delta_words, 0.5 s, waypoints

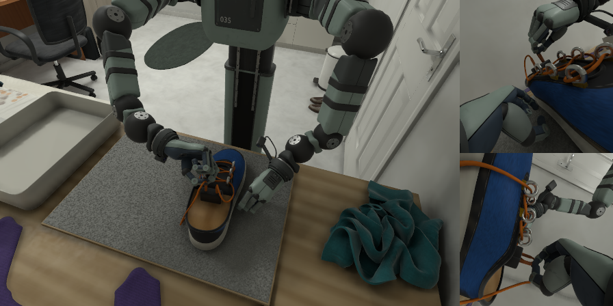R -35 441 342, 35 40 -85, 93 -27 25, 0, tips 11 37 90, 16 41 91, 6 38 53, -9 36 47. L 44 546 365, -55 82 -17, 38 43 82, 7, tips 15 -26 91, 15 -53 92, 6 -36 62, -8 -34 55. Base. Camera 582, 2 71 71, 100 -3 0

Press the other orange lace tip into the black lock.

R right 3 away 1 tipaway 0t509524478i507477475m500500500r500499500 L away 1 close 1t500500500m500500499r500500500 B500500500
